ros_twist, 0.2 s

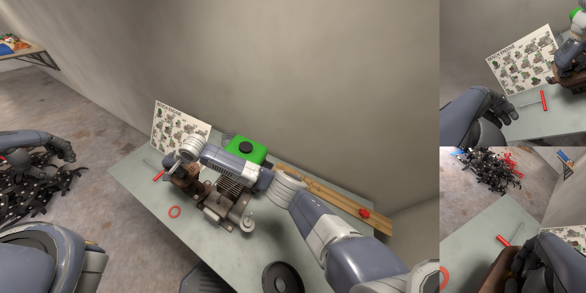R 433 219 187, 0 -1 -100, 39 92 -1, 3, tips 18 33 106, 19 59 108, 6 43 72, -10 40 64, -21 39 58. L 297 434 413, 0 0 -100, -99 17 0, 35, tips 15 -22 124, 21 -72 126, 4 -72 125, -13 -73 121, -28 -74 110. Base. Head 5 47. Camera 113 8 722, 68 5 -73, 8 -100 0

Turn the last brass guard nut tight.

right_twist: {linear: {x: -0.002, y: 0.007, z: 0.000}, angular: {x: 0.01, y: 0.00, z: 1.62}}
right_gripper: {position: 0.000}
right_thumb: {thumb_x: 0.000, thumb_y: 0.006, thumb_z: 0.001}
right_index: {index_x: 0.000, index_y: 0.000, index_z: 0.000}
right_middle: {middle_x: 0.000, middle_y: 0.000, middle_z: 0.000}
right_ring: {ring_x: 0.000, ring_y: 0.000, ring_z: 0.000}
right_little: {little_x: 0.000, little_y: 0.000, little_z: 0.000}
left_twist: {linear: {x: -0.001, y: 0.003, z: -0.001}, angular: {x: 0.00, y: 0.00, z: 0.00}}
left_gripper: {position: 0.035}
left_thumb: {thumb_x: 0.000, thumb_y: 0.000, thumb_z: 0.000}
left_index: {index_x: 0.000, index_y: 0.000, index_z: 0.000}
left_middle: {middle_x: 0.000, middle_y: 0.000, middle_z: 0.000}
left_ring: {ring_x: 0.000, ring_y: 0.000, ring_z: 0.000}
left_little: {little_x: 0.000, little_y: 0.000, little_z: 0.000}
cmd_vel: {linear: {x: 0.000, y: 0.000}, angular: {z: 0.00}}
head: {pan: 0.00, tilt: 0.00}
